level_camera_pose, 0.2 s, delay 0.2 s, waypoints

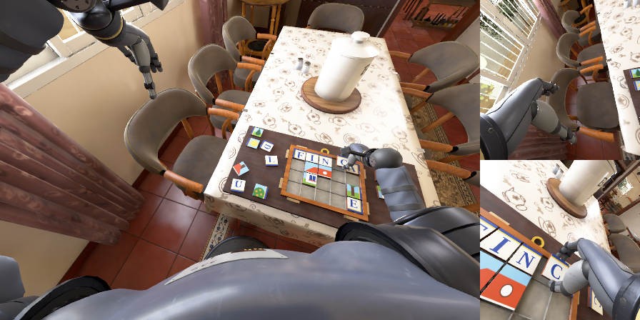R 458 592 372, 2 100 6, 32 -6 94, 51, tips 15 13 124, 24 79 125, 6 79 125, -10 42 56, -22 42 51. L -215 233 388, 0 100 0, 18 0 -98, 96, tips 15 12 123, 21 -106 124, 4 -106 125, -13 -107 122, -28 -104 102. Base. Camera 653, 0 84 54, 100 0 0
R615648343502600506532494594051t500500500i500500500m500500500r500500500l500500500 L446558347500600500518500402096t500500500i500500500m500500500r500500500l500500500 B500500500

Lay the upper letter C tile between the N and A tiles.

R612650342502600506532494595036t501510499i499495500m500495499r499500501l501499501
